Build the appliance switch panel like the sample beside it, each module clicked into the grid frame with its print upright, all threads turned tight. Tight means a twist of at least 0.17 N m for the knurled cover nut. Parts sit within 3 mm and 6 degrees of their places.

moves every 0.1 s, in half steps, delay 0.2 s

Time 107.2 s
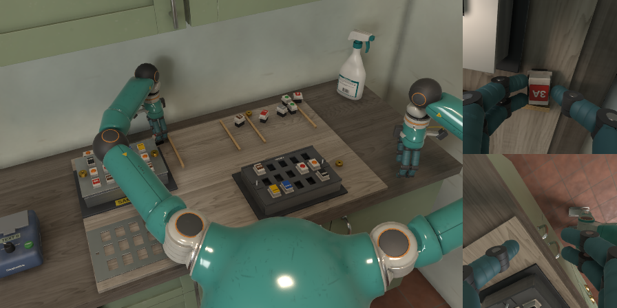C542 R612706469500600500490500401045t500469645i512530646m488531647e658674417 L431732542499600500449500586020t500519646i512482647m488482647e417682469

Lt500491497i500507498m500507498
Lt500487495i500510497m500510497
Lt500487495i500510497m500511496
hold
hold
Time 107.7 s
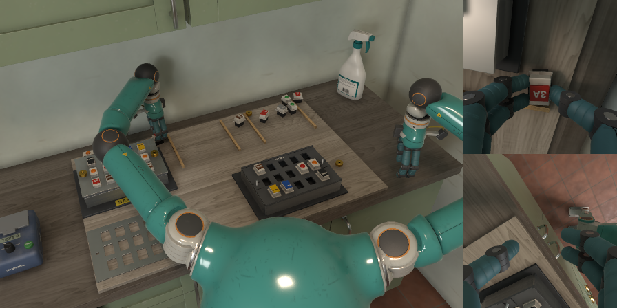C542 R612706469500600500490500401045t500469645i512530646m488531647e658674417 L431732542499600500449500586017t500517645i512483646m488483646e417682469

L500496500
L500478500
L500456500
L502430499500504500500
L509414496500512500500
L540424486500520500500e520464503
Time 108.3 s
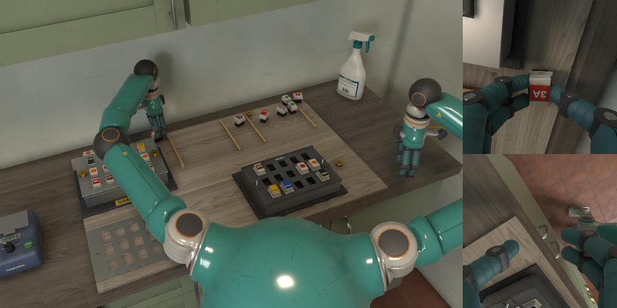C542 R612706469500600500490500401045t500469645i512530646m488531647e658674417 L431727542500600500449500586017t500517645i512483646m488483646e418681470

L571446478500528500500
L590472472498534501500
L600492471498536501500
L604502469500540500500
L604500469500542500500
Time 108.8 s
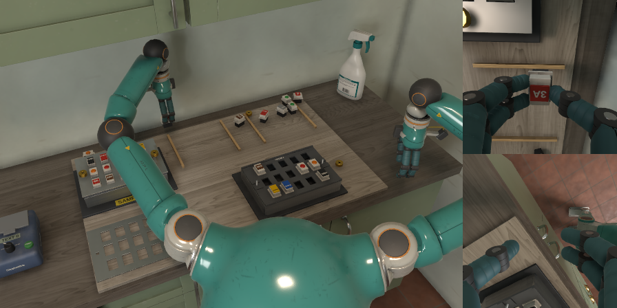C542 R612706469500600500490500401045t500469645i512530646m488531647e658674417 L448710537499600500471500596017t500517645i512483646m488483646e423673471

L601500468497542499500
L604500469497544499500e533490517
L604502469499546498500e538488519
L602500470500544500500
L602500470500544500500
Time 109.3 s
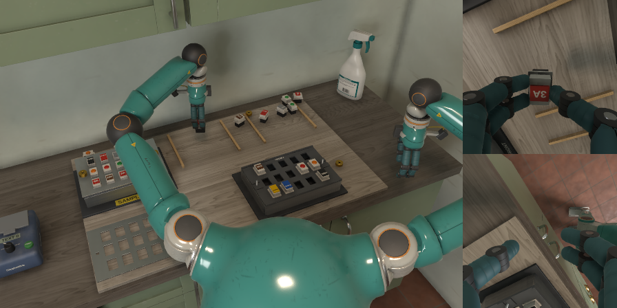C542 R612706469500600500490500401045t500469645i512530646m488531647e658674417 L476710529499600499512501599017t500517645i512483646m488483646e431671475

L604500469499546498500
L602500470497546499500
L604500469498546501500
L604500469500544500500
L604500469499544498500e572492514
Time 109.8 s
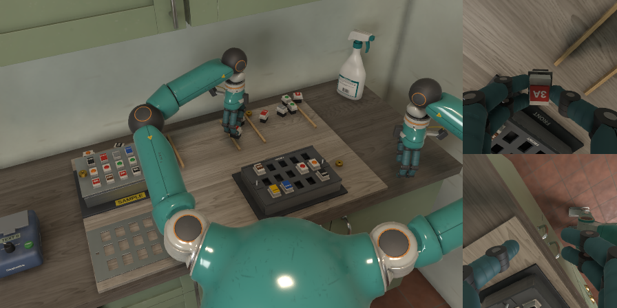C542 R612706469500600500490500401045t500469645i512530646m488531647e658674417 L505711520499600499552502585017t500517645i512483646m488483646e447670482

L602500470499542498500e577490510
L602500470499538498500
L602500470499536498500
L602502470500536500500
L594510471500530500500
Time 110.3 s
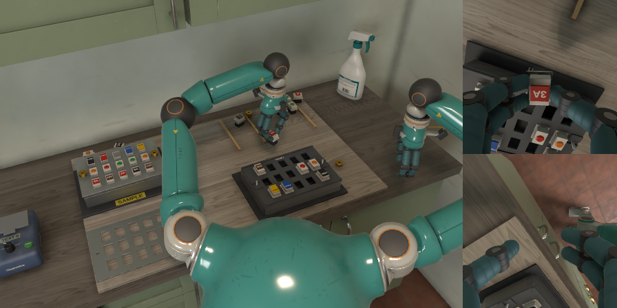C542 R612706469500600500490500401045t500469645i512530646m488531647e658674417 L530711513499600499579501561017t500517645i512483646m488483646e464669484

L580520474500524500500
L550530484499516498500
L521534494
L503522501
hold
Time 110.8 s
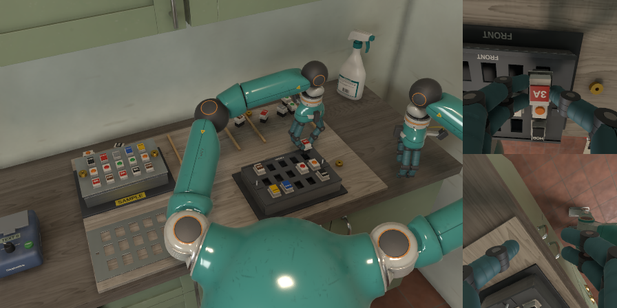C542 R612706469500600500490500401045t500469645i512530646m488531647e658674417 L553716505499600498592502538017t500517645i512483646m488483646e484672484

L500500500
hold
hold
L499500498503502501500
L500500496503504503500
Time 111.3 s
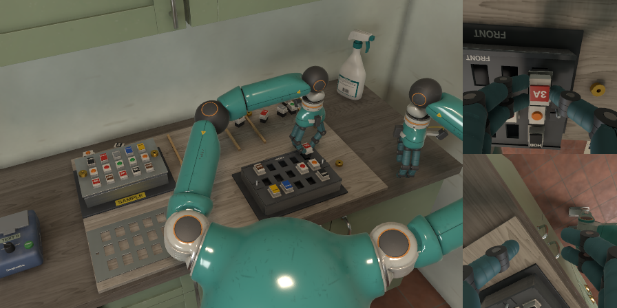C542 R612706469500600500490500401045t500469645i512530646m488531647e658674417 L553718506499600498592501539017t500517645i512483646m488483646e484672485

L501502497
L500506500501502502500
L500510500
L500512500
hold
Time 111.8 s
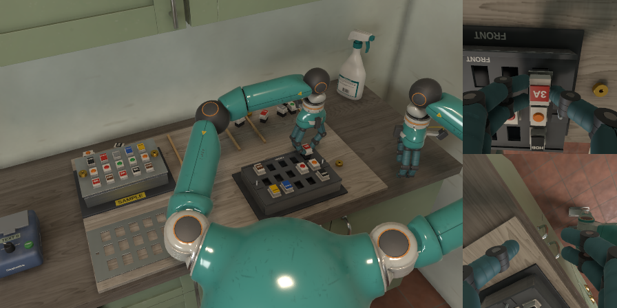C542 R612706469500600500490500401045t500469645i512530646m488531647e658674417 L553719505497600500593502536017t500517645i512483646m488483646e484673485

hold
hold
L500508500t500482492i500514494m500515494
L500516500t500477489i500518493m500519492
L498522501t500477489i500519493
L498530501t500477489m500519492
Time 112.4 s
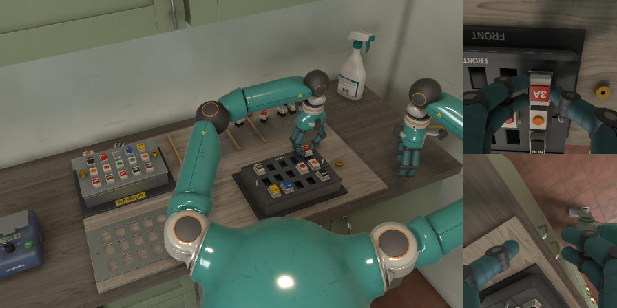C542 R612706469500600500490500401045t500469645i512530646m488531647e658674417 L553720505498600500593502536016t500517645i512483646m488483646e484673485

L501536502
L501534502
L501534502
Lt500482492i500514495m500515495
L499514503t500494498i500505499m500505499
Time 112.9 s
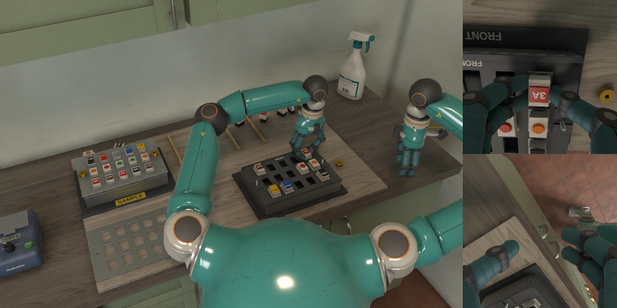C542 R612706468500600500490500401045t500469645i512530646m488531647e658674417 L553724505498600501593502536015t500516644i512483646m488483646e483675486

L498504501t500501500i500499500m500499500
L498496501t500502500i500498500m500498500
L498486501t500503500i500497500m500497500
L496468500t500503500i500497500m500497500
L486458502t500503500i500496500m500496500
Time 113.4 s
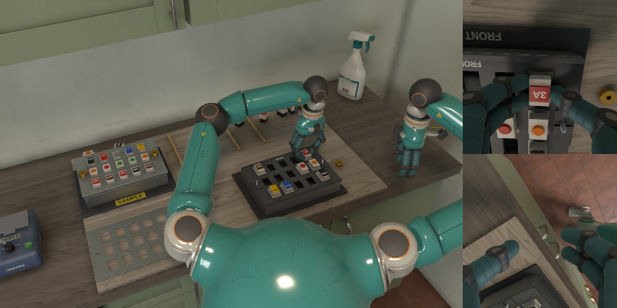C542 R612706469500600500490500401045t500469645i512530646m488531647e658674417 L553724505497600500593503536020t500519645i512481646m488481646e483675486

L454464503t500508500i500493500m500492500
L421476508t500508501i500493501m500493501
L400490510e404492502
L392498509e395496497
L392500509500502500500
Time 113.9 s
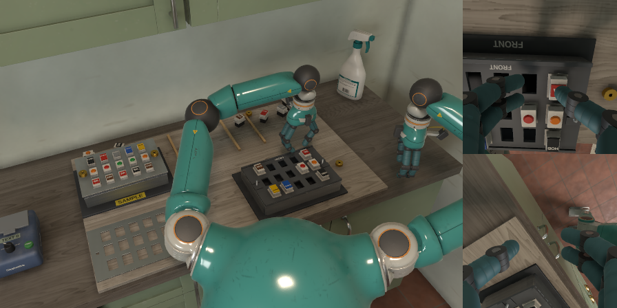C542 R612706469500600500490500401045t500469645i512530646m488531647e658674417 L544715506498600500593502537034t500526645i512475646m488474646e475671485

L392500509t500501500m500499500
L392500509
L392500509
L392500509
L392500509498502501500
